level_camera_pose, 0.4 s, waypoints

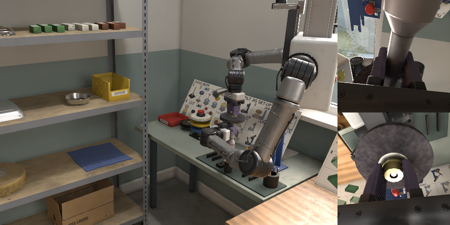R 326 559 1630, 0 100 -1, -47 1 88, 29. L 329 651 1632, 76 0 64, -64 1 76, 24. Base. Camera 888, 1 33 94, 100 -2 0
R581640657500600499453501588029 L582663658576500564436501576024 B500500500

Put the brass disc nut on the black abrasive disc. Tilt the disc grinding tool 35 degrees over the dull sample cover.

R581640658500600499537501593023 L582662658576500564436500576000
